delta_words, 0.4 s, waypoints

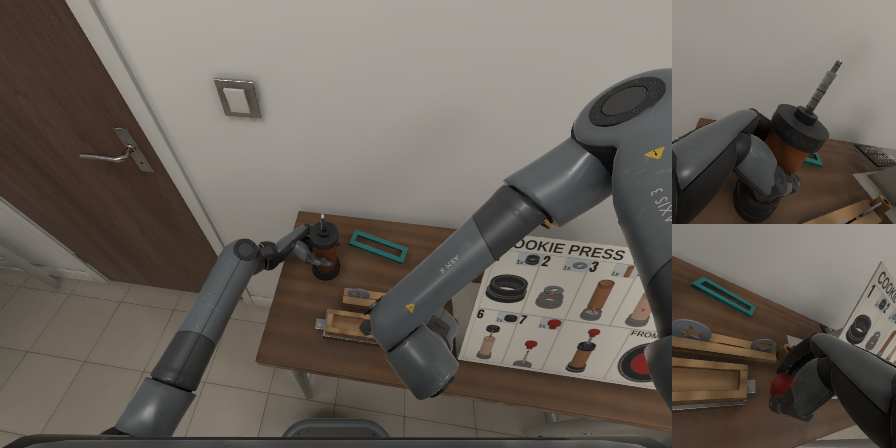R 169 623 193, 0 100 2, 64 -2 77, 31, tips 17 21 123, 25 67 124, 6 71 124, -13 40 60. L -13 618 391, 89 43 -14, -17 3 -98, 36, tips 17 -16 123, 25 -67 124, 6 -72 124, -14 -43 56. Base. Head 0 53. Camera 699, 0 79 61, 100 0 0

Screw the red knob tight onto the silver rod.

R left 53 up 57 away 52 ccw 18 close 15t504534489i499485496m500483494r500501498 L right 0 tipaway 0 close 15t501465490i500514496m499519493r500500500 B500500500
